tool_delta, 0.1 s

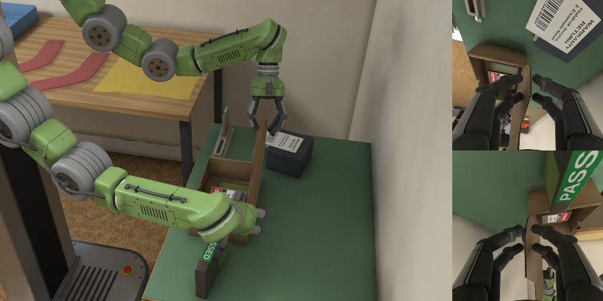R 56 833 800, 29 68 67, -91 -2 41, 12, tips 18 -14 146, 18 14 147, -18 16 146, -18 -16 146. L 118 805 1099, -1 91 -41, 100 1 2, 15, tips 18 15 146, 18 -16 146, -18 -14 147, -18 16 146. Base. Camera 978, 1 63 78, 100 -1 0

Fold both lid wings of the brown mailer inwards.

R499501501500500500492t500504500i500495500m500496500r500504500 L500500500500500500493t500496500i500504500m500505500r500496500 B500500500
